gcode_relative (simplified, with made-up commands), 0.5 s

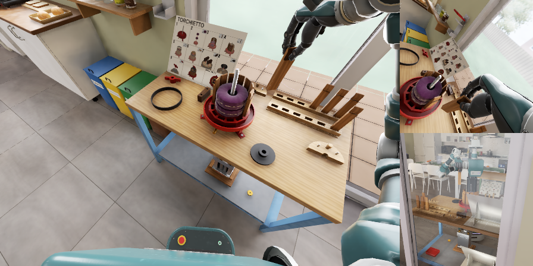R 537 -210 373, 21 -3 -98, 96 21 20, 5, tips 15 37 125, 24 57 125, 6 56 126, -10 42 56, -22 42 51. Base. Camera 126 0 574, 58 4 -81, 6 -100 0

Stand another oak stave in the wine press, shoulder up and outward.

G91 G1 X-10.4 Y51.4 Z-98.3 A-0.7 B-3.3 C12.9 S0.0
